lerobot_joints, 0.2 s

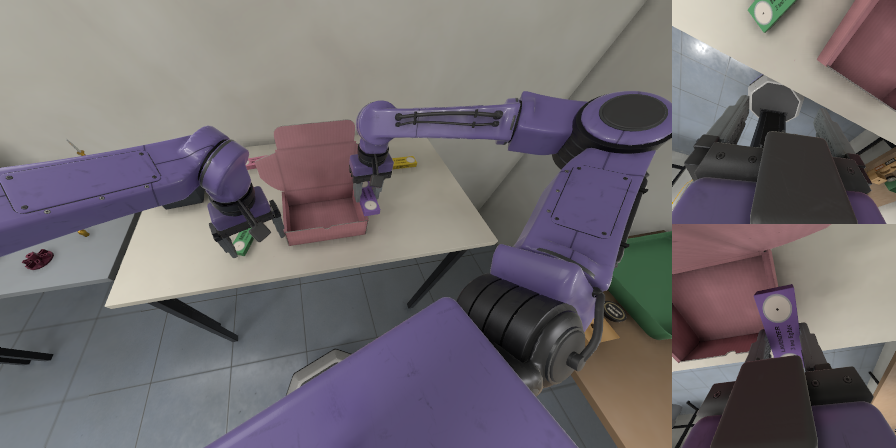R joints 141 62 36 113 -45 -91 83, 458 -315 119, -1 -1 -100, -30 -95 1, 42. L joints 123 17 70 101 93 91 -131, 424 -9 165, 0 0 -100, 0 -100 0, 94. Torso joints 680. Base. Head -28 54. Camera 114 -34 586, 51 -28 -81, -47 -88 0
{"right_j1.pos": 141.3, "right_j2.pos": 61.8, "right_j3.pos": 35.8, "right_j4.pos": 113.0, "right_j5.pos": -45.0, "right_j6.pos": -91.4, "right_j7.pos": 82.6, "right_grip.pos": 45, "left_j1.pos": 122.7, "left_j2.pos": 16.5, "left_j3.pos": 69.9, "left_j4.pos": 101.2, "left_j5.pos": 92.8, "left_j6.pos": 90.6, "left_j7.pos": -131.4, "left_grip.pos": 100, "t1.pos": 680.1, "forward.pos": 0.0, "left.pos": 0.0, "turn_left.pos": 0.0, "pan.pos": -28.3, "tilt.pos": 54.3}

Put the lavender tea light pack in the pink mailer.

{"right_j1.pos": 135.8, "right_j2.pos": 51.9, "right_j3.pos": 40.2, "right_j4.pos": 106.8, "right_j5.pos": -41.3, "right_j6.pos": -87.4, "right_j7.pos": 83.0, "right_grip.pos": 42, "left_j1.pos": 122.7, "left_j2.pos": 16.6, "left_j3.pos": 70.0, "left_j4.pos": 101.2, "left_j5.pos": 92.8, "left_j6.pos": 90.7, "left_j7.pos": -131.5, "left_grip.pos": 100, "t1.pos": 679.4, "forward.pos": 0.0, "left.pos": 0.0, "turn_left.pos": 0.0, "pan.pos": -28.3, "tilt.pos": 54.3}
